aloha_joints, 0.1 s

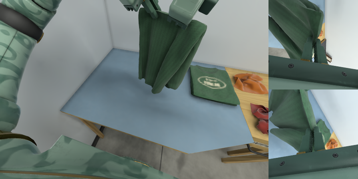R joints 144 14 -103 105 -122 94 -7, 490 -13 1286, 73 -2 -68, 63 -34 70, 6. L joints 104 35 -62 101 114 -95 -26, 533 74 1288, 50 -50 -71, 63 -35 69, 6. Torso joints 353. Base. Head 17 52. Camera 133 22 1383, 59 18 -78, 30 -96 0
[1.814, 0.616, -1.076, 1.771, 1.988, -1.657, -0.460, 0.06, 2.505, 0.243, -1.804, 1.832, -2.122, 1.638, -0.114, 0.06, 0.353, 0.000, 0.000, 0.000, 0.301, 0.901]

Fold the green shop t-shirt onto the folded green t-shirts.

[1.835, 0.611, -1.096, 1.833, 1.867, -1.623, -0.304, 0.05, 2.507, 0.309, -1.815, 1.868, -2.152, 1.565, -0.210, 0.04, 0.353, 0.000, 0.000, 0.000, 0.301, 0.900]
